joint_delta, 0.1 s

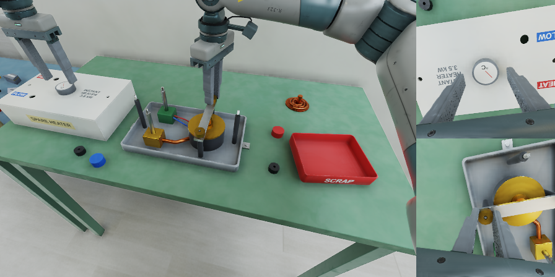R joints 102 25 -89 93 -79 95 -161, 623 -91 927, 0 0 -100, -76 65 0, 25. L joints 109 35 -104 60 104 -95 3, 746 355 956, 0 0 -100, 36 93 0, 75. Torso joints 555. Camera 135 -10 1280, 67 -10 -73, -14 -99 0

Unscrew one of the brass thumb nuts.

R500500500500500501495492
